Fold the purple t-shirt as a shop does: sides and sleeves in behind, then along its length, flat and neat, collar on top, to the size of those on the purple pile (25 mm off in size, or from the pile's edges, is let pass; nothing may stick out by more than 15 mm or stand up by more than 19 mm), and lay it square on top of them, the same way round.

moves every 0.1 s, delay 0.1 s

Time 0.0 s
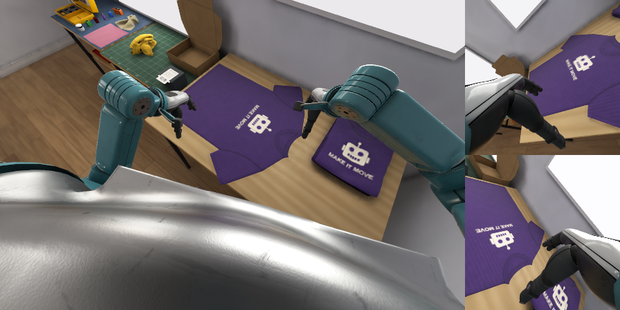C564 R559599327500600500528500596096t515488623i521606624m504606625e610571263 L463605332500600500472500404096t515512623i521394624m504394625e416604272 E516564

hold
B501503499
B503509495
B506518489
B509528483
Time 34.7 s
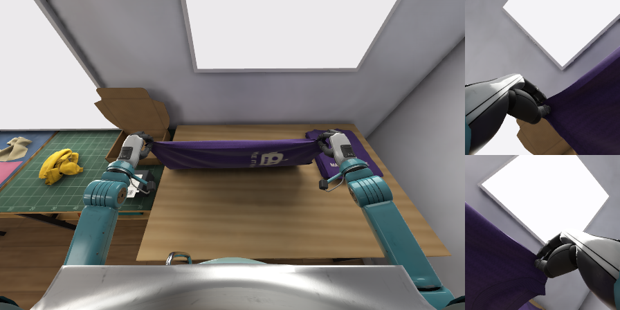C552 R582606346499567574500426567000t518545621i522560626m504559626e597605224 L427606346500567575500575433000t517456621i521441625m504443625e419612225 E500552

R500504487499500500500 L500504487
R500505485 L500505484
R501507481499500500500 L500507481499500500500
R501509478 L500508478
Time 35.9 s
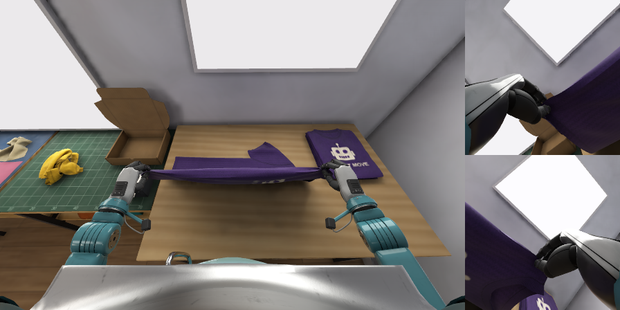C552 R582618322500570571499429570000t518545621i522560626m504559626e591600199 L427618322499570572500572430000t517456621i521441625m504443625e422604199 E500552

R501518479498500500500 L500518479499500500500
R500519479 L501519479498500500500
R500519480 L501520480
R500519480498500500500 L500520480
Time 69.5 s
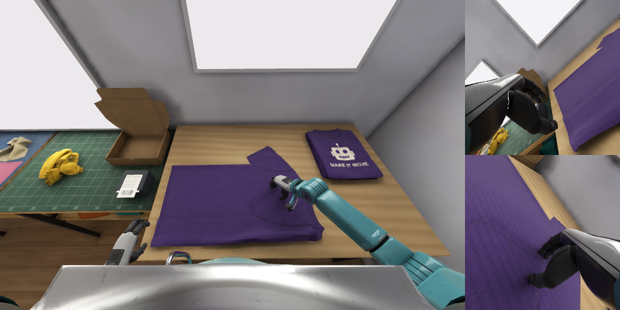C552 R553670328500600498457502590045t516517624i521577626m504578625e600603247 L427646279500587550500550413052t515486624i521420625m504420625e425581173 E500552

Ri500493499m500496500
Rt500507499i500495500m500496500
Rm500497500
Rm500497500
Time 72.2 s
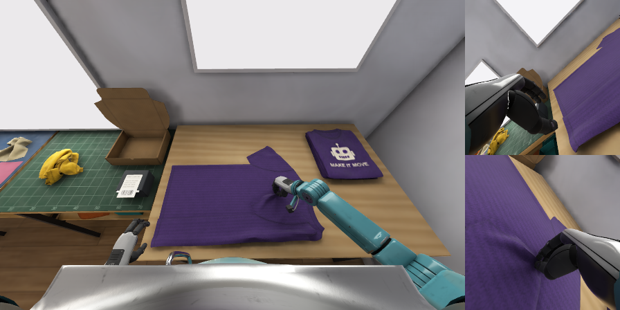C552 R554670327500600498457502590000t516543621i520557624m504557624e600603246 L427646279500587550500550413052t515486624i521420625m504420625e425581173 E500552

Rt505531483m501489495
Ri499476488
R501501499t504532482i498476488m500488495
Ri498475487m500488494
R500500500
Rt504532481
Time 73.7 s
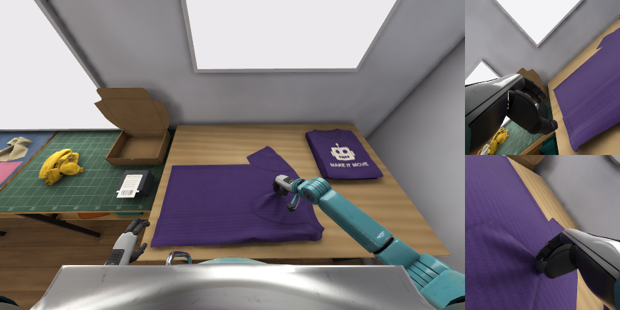C552 R554667327500600498457502590000t516543622i521556625m504554624e601602246 L427646279500587550500550413052t515486624i521420625m504420625e425581173 E500552

R500497503
R499498503
R499497504m500490495
R499498504
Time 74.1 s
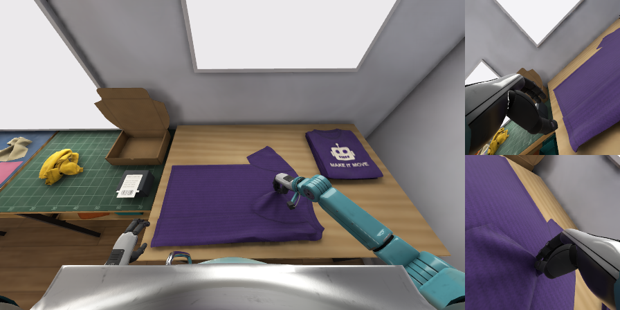C552 R554665328500600498457502590000t516543622i521556625m504554624e601602247 L427646279500587550500550413052t515486624i521420625m504420625e425581173 E500552

R500498503
R500498503
R500497504
hold
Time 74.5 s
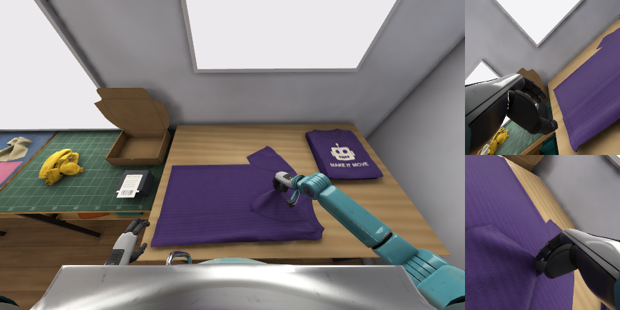C552 R554664330500600498457502590000t516543622i521556625m503554623e601602248 L427646279500587550500550413052t515486624i521420625m504420625e425581173 E500552

hold
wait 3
R500500499
R500499498501499500500
R501497496
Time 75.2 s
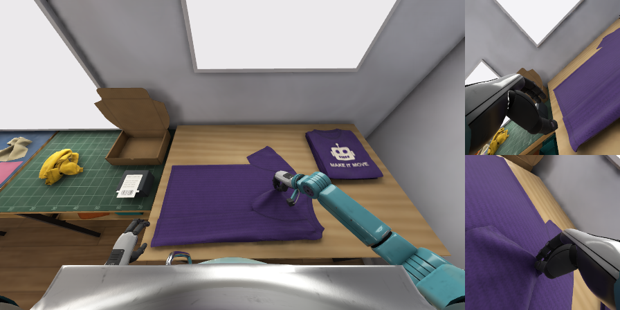C552 R553664330500600498457502590000t516543622i521556625m503554623e601602249 L427646279500587550500550413052t515486624i521420625m504420625e425581173 E500552

R500495494501499501500
R500493492502499501500
R500491490502498501500
R501490488502497501500
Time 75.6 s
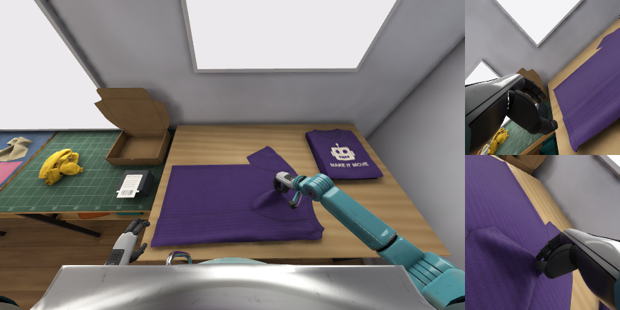C552 R553662328500600501456499590000t516543622i521556625m503554623e603601246 L427646279500587550500550413052t515486624i521420625m504420625e425581173 E500552

R500489487503497502500
R500487485504496502500
R501485482504496502500
R501484481504496503500
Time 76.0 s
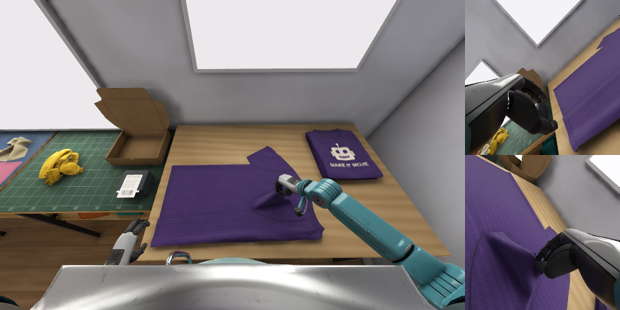C552 R553657322497600505452494587000t516544622i521556625m503553623e608598241 L427646279500587550500550413052t515486624i521420625m504420625e425581173 E500552

R501484480503495503500
R501484481504495503500
R501484481504495503500
R501484481504495503500
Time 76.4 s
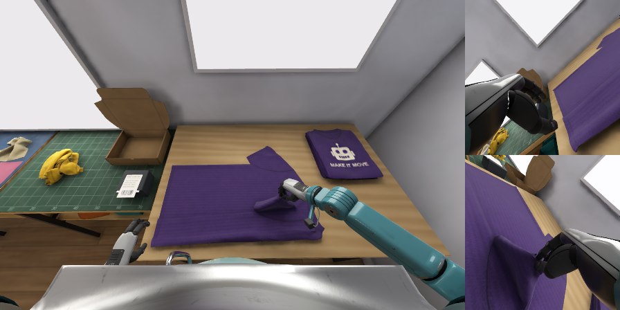C552 R554650314493599511447487584000t516544622i521556625m503553623e615593234 L427646279500587550500550413052t515486624i521420625m504420625e425581173 E500552

R501484480504495503500i498474487
R501484481504495503500
R501483481504494503500
R502483481504494503500t504533481m502490495
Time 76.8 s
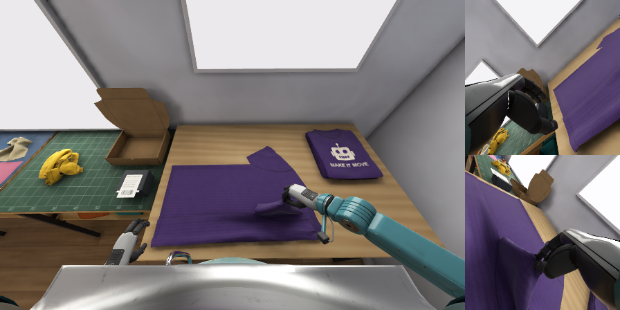C552 R554643306488598516441480578000t516543622i521556625m503553623e621585228 L427646279500587550500550413052t515486624i521420625m504420625e425581173 E500552

R502483481504495504500
R501484481504495504500
R501484481504494504500
R502485481504493504500
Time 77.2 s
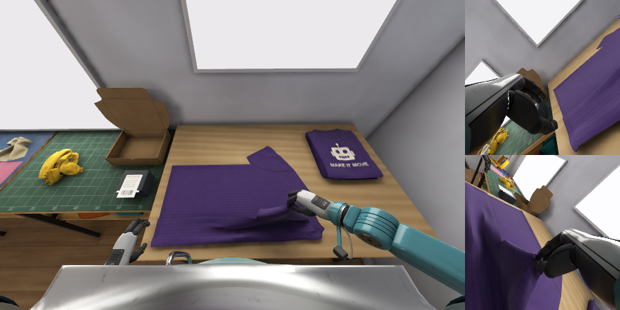C552 R554636299482596521437472572000t517544622i522556625m505553624e627574223 L427646279500587550500550413052t515486624i521420625m504420625e425581173 E500552

R502486480504493505500
R502486479505493505500
R502486478505492506500
R502488480505492506500
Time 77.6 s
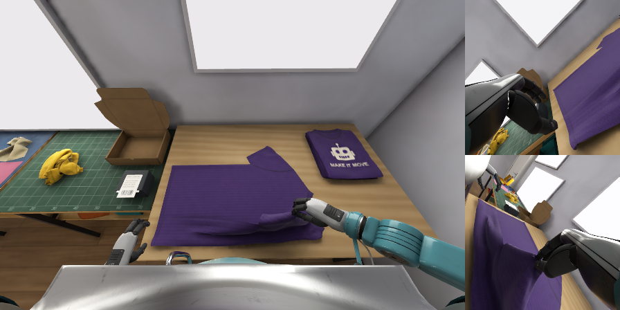C552 R555630290473593525432463563000t517544622i522556625m505553624e632561220 L427646279500587550500550413052t515486624i521420625m504420625e425581173 E500552

R502490483505493506500e502483494
R502491485504494505500e499491485
R501493486502496504500e494501477
R500497488501497502500e491508472
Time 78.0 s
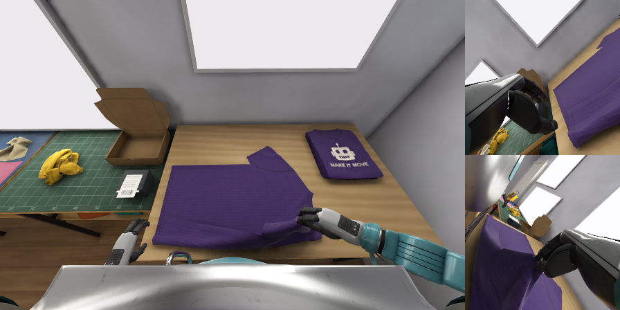C552 R555624283463588528430453553000t517544622i522556625m505553624e633553217 L427646279500587550500550413052t515486624i521420625m504420625e425581172 E500552

R500498490501498501500e489510472
R501499491501498501500e487512472
R502501489e486510473
R501504486e485509473
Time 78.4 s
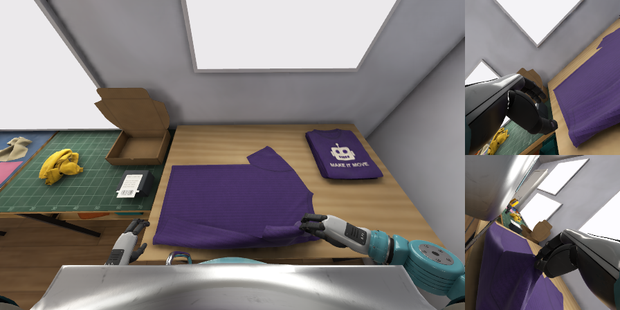C552 R555623278459587529429450550000t517544622i522556625m505553624e629557205 L427646279500587550500550413052t515486624i521420625m504420625e425581173 E500552

R500506486e485508476
R500507488e486508481
R501507490e489506487
R500507492e493504491
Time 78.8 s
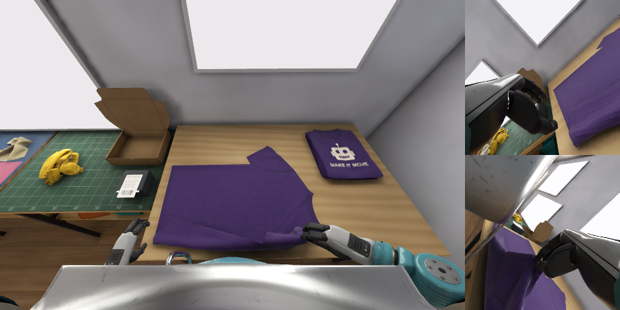C552 R555625273459587529429450549000t517544622i522556625m505553624e622561195 L427646279500587550500550413052t515486624i521420625m504420625e425581173 E500552

R500506494e495503495
R500504496e498501498
Re499501500
hold
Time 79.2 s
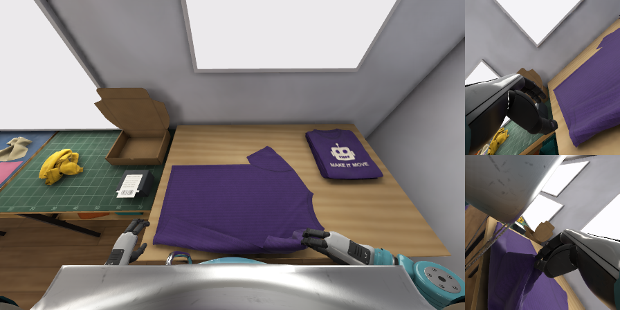C552 R555628270459587529429450549000t517544622i522556625m505553624e620562192 L427646279500587550500550413052t515486624i521420625m504420625e425581173 E500552

hold
hold
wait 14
R498500500
R496499499
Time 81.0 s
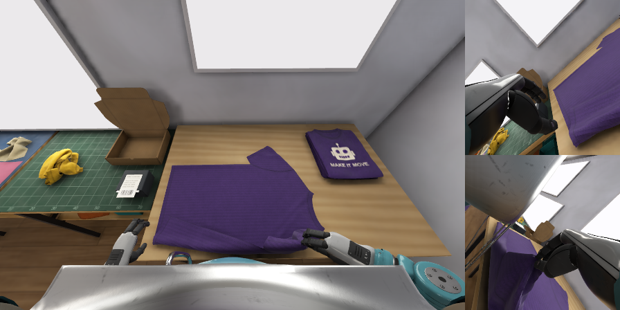C552 R555628270459587529429450549000t517544622i522556625m505553624e620562192 L427646279500587550500550413052t515486624i521420625m504420625e425581172 E500552

R493499498
R490498497
R488497498
R488498498
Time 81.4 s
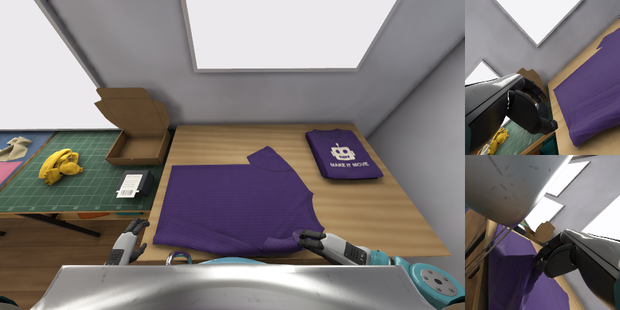C552 R552627269459587529429450549000t517544622i522556625m505553624e620562192 L427646279500587550500550413052t515486624i521420625m504420625e425581172 E500552

R488498497
R489498497
R492499498
R494499499
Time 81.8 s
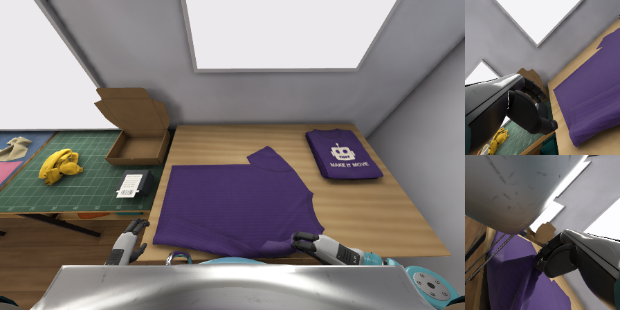C552 R547626268459587529429450550000t517544622i522556625m505553624e622561195 L427646279500587550500550413052t515486624i521420625m504420625e425581172 E500552

hold
hold
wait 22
R500500501
R500501502
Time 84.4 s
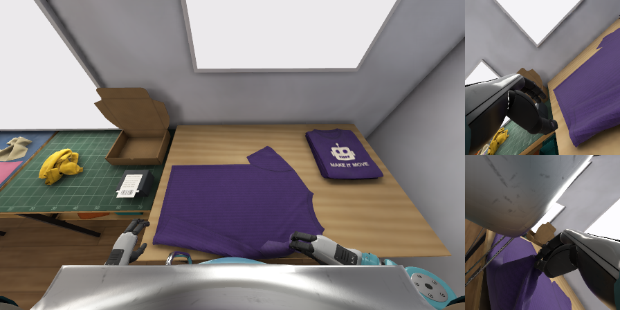C552 R546626268459587529429450549000t517544622i522556625m505553624e623562196 L427646279500587550500550413052t515486624i521420625m504420625e425581172 E500552

R501502504499500500500
R502503506499501499500
R502504509
R502505511499502499500
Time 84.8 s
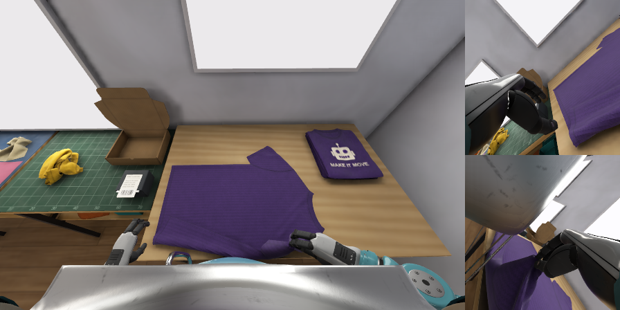C552 R546627270460587528429451550000t517544622i522556625m505553624e624562199 L427646279500587550500550413052t515486624i521420625m504420625e425581172 E500552

R503507512499502499500
R503508514499503498500
R503509517499503498500
R503510518498504498500
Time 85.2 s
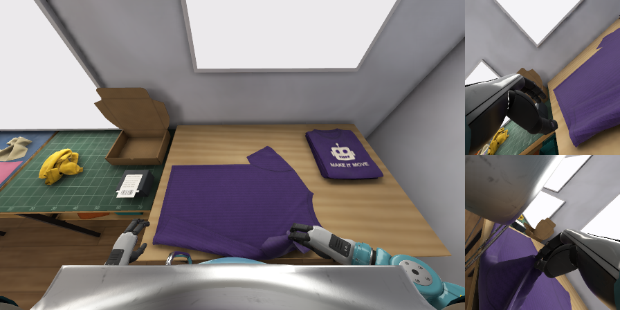C552 R547630275462588528430453553000t517544622i522556625m505553624e627564205 L427646279500587550500550413052t515486624i521420625m504420625e425581172 E500552

R504511519498504497500
R503511519498504497500
R503511519497504497500
R503511518497504497500
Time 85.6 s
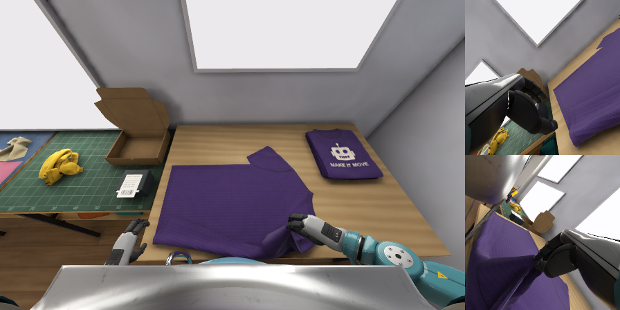C552 R549634283467590528431457558000t517544622i522556625m505553624e631564218 L427646279500587550500550413052t515486624i521420625m504420625e425581172 E500552

R504512519497504496500
R503513518497505497500
R503513518497505496500
R502513517496505496500
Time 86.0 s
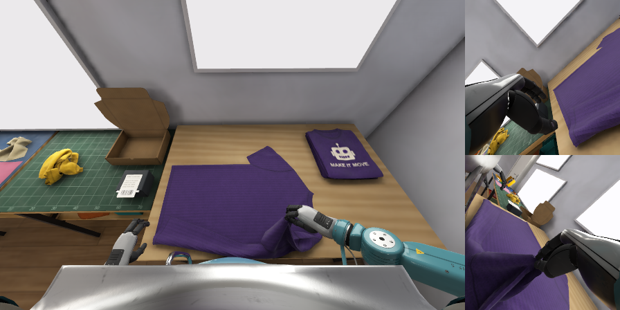C552 R551640290473593526433463565000t517544622i522556625m505553624e632566230 L427646279500587550500550413052t515486624i521420625m504420625e425581172 E500552

R502513518496505496500
R502513518496505496500
R502513518496505496500
R501513518496505496500
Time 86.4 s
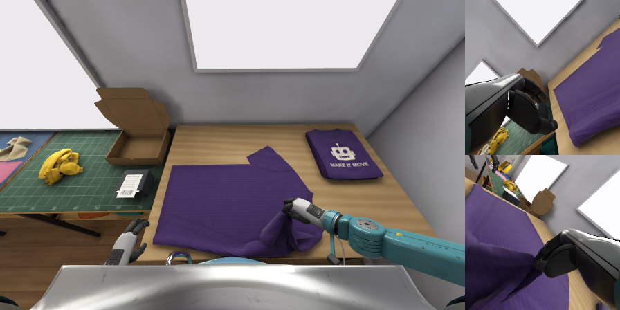C552 R552646298480596522436471571000t517544622i522556625m505553624e630569238 L427646279500587550500550413052t515486624i521420625m504420625e425581172 E500552

R501514518496506496500
R501514518496506497500
R501514517496506497500
R501514518496506497500
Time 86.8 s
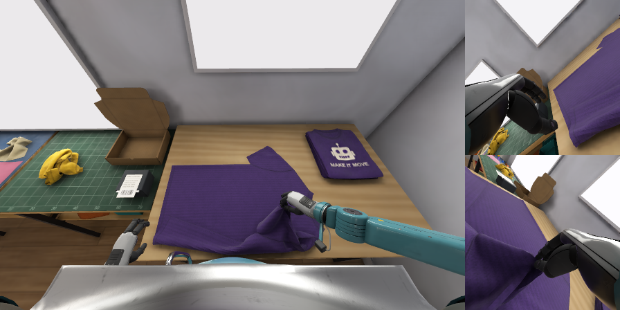C552 R553652305487598517441478578000t517544622i522556625m505553624e627574244 L427646279500587550500550413052t515486624i521420625m504420625e425581172 E500552

R501514517496507497500e490510516
R500514517497507497500
R500513516497507498500
R500512514497506498500
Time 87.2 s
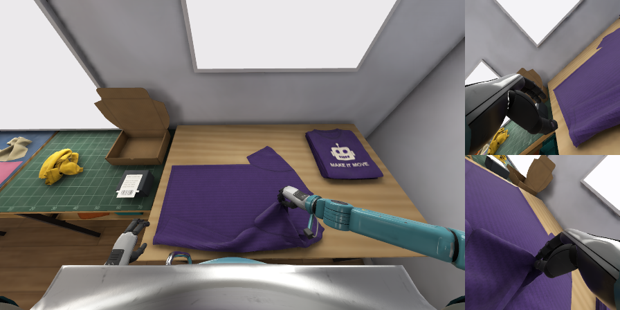C552 R554658312492599513448485584000t517544622i522556625m505553624e623579251 L427646279500587550500550413052t515486624i521420625m504420625e425581172 E500552

R501510512497505498500
R501509510498504499500
R500508507499504499500
R500505506499503499500
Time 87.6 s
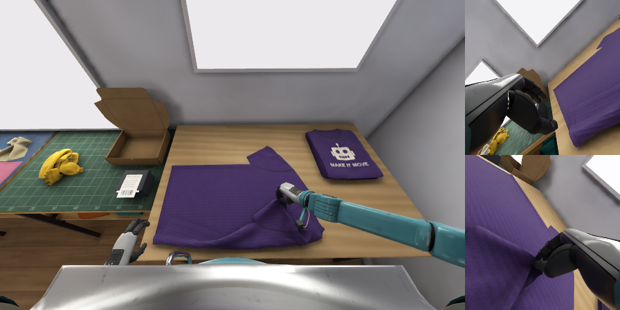C552 R554663317495599509454490588000t517544622i522556625m505553624e620582254 L427646279500587550500550413052t515486624i521420625m504420625e425581172 E500552

R500503504499502500500
R500502503
hold
hold
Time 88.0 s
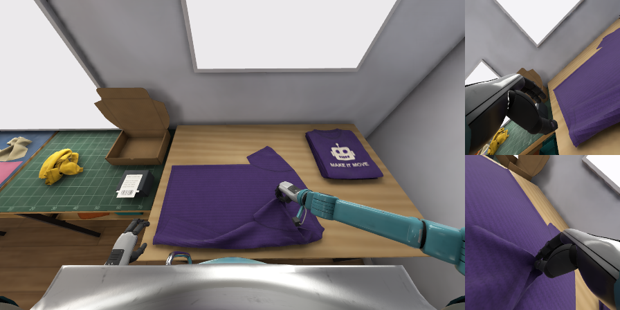C552 R554664319496600508457491590000t517544622i522556625m505553624e618584255 L427646279500587550500550413052t515486624i521420625m504420625e425581172 E500552

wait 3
L501500502499501500500
L502501504498502500500t500499500i500501500m500501500
L504502508496503500500
L506503511494504500500t500498500i500502500m500502500
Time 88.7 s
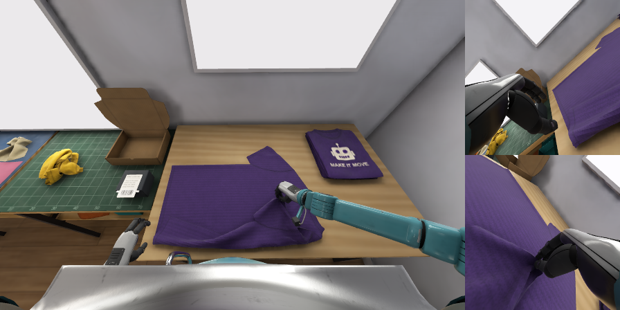C552 R554664319496600508457491590000t517544622i522556625m505553624e618584255 L427646280501587549499549413051t515486624i521420625m504420625e424581173 E500552

L509505514491506500500t500495500i500503500
L510508517490508501500t500498500i500502500m500502500
L510510518489508501500t500494500i500504500m500502500
L510511517488508501500t500501500i501500500m500501500
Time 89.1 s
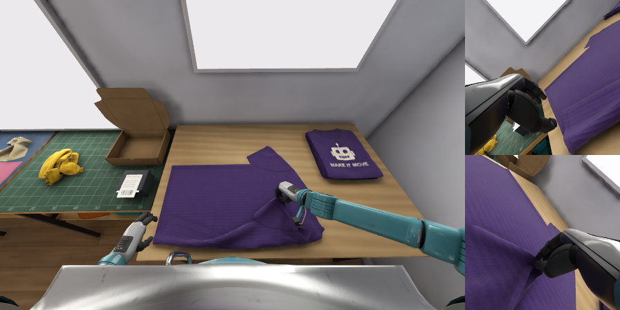C552 R554664319496600508457491590000t517544622i522556625m505553624e618584255 L431649285504592538491539408046t515483624i521423625m504422625e416586179 E500552

L509512515488507502500t500501500i500499500
L507514514489507502500i500499500
L506515514489507502500
L505515513489506502500
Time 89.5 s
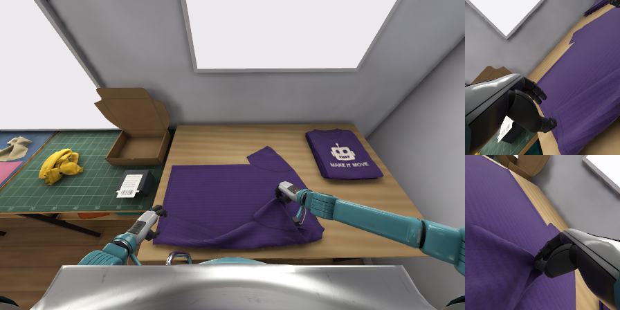C552 R554664319496600508457491590000t517544622i522556625m505553624e618584255 L435654291504597522480522405045t515483624i521423625m504423625e406592192 E500552

L504517510489505502500
L503518509490505502500
L502516507492504502500
L501513505494503502500
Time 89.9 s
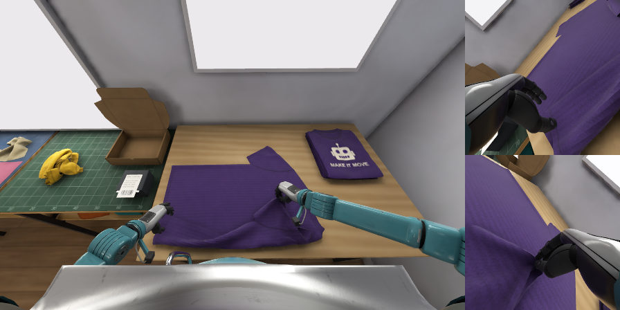C552 R554664319496600508457491590000t517544622i522556625m505553624e618584255 L436662295502600506472507404045t515483624i521423625m504423625e401597205 E500552

L501510503495502501500
L501506502497501501500
hold
hold
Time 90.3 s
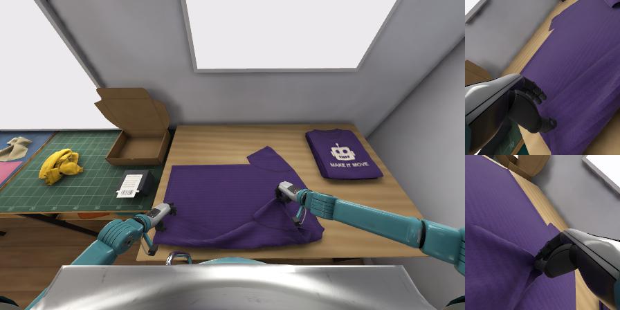C552 R554664319496600508457491590000t517544622i522556625m505553624e618584255 L437666297500600499469499405045t515483624i521423625m504423625e400599211 E500552

hold
hold
L500503500
L500505500
L500505500
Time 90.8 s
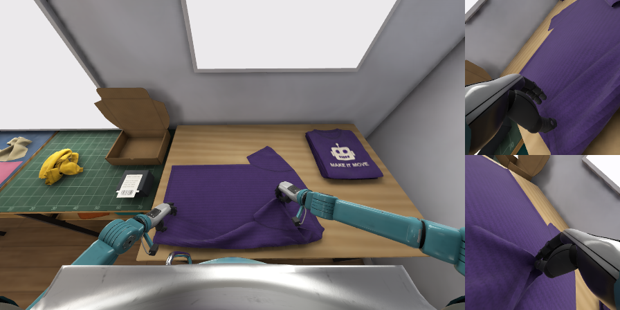C552 R554664319496600508457491590000t517544622i522556625m505553624e618584255 L437666297500600499469499405045t515483624i521423625m504423625e400599211 E500552

L500505500
L500505500
L500505500
hold
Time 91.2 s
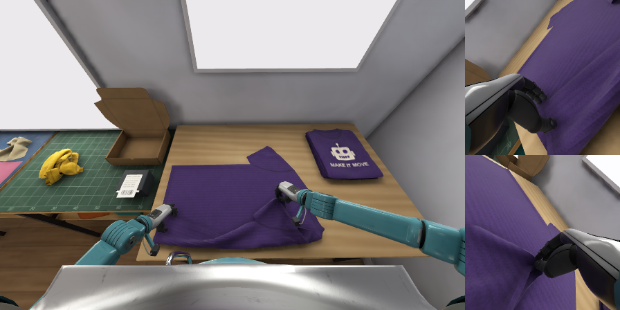C552 R554664319496600508457491590000t517544622i522556625m505553624e618584255 L437669297500600499469499405045t515483624i521423625m504423625e401600211 E500552

hold
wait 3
L500501500
L500502500
hold
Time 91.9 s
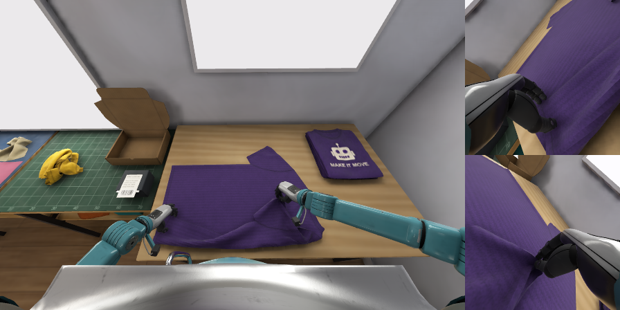C552 R554664319496600508457491590000t517544622i522556625m505553624e618584255 L437670297500600499469499405045t515483624i521423625m504423625e401600211 E500552

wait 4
L500501500
hold
hold
L500501500
hold
hold
L500499500
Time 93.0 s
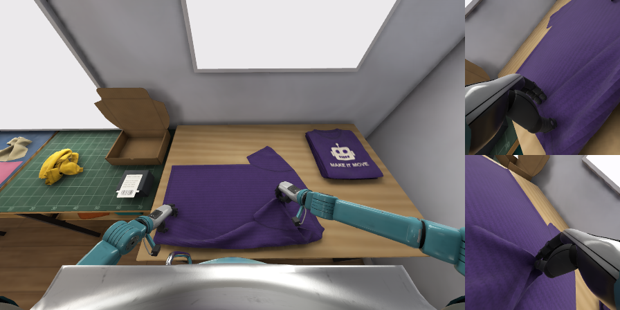C552 R554664319496600508457491590000t517544622i522556625m505553624e618584255 L437670297500600499469499405045t515483624i521423625m504423625e401600211 E500552

L500498500t500498500i500502500m500502500
Lt501490498i500506499m500503499
L500499500t501479496i500513498m500507498
Lt502475494i499516497m500509498
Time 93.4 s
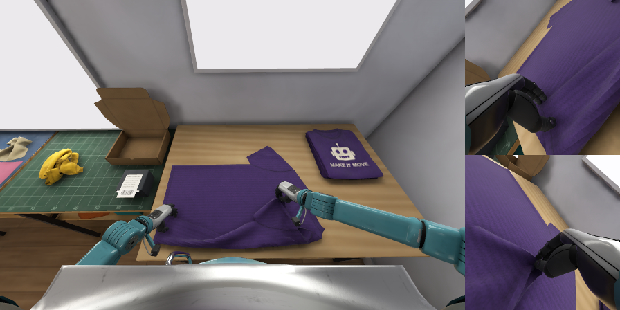C552 R554664319496600508457491590000t517544622i522556625m505553624e618584255 L437669297500600499469499405037t516478624i521427625m504425625e401600211 E500552

hold
Lt500494499i500505499m500505500
Lt499502502
L499500499t499507503i500497501m500500501
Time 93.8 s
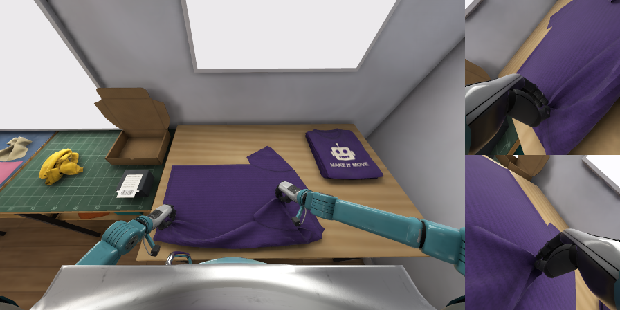C552 R554664319496600508457491590000t517544622i522556625m505553624e618584255 L437669297500600499469499405006t517458619i521440622m504434623e401600211 E500552

Lt499513503i500493502m500497501
Lt499515503i500490502m500496501
Lt499512503i500492502m500496501
hold
